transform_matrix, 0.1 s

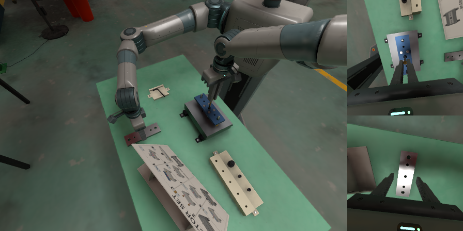R 700 -171 49, 0 0 -100, -35 -94 0, 78. L 405 18 197, 0 0 -100, 93 -36 0, 12. Base. Camera 843 190 741, -39 -37 -84, -67 74 -1
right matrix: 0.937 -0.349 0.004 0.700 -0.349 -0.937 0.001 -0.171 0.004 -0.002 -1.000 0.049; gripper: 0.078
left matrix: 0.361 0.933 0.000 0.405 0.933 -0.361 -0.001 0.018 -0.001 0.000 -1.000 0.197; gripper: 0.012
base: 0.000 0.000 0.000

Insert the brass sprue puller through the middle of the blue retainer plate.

right matrix: 0.937 -0.349 0.004 0.700 -0.349 -0.937 0.000 -0.171 0.004 -0.001 -1.000 0.049
left matrix: 0.360 0.933 0.000 0.405 0.933 -0.360 -0.002 0.018 -0.001 0.001 -1.000 0.194; gripper: 0.000
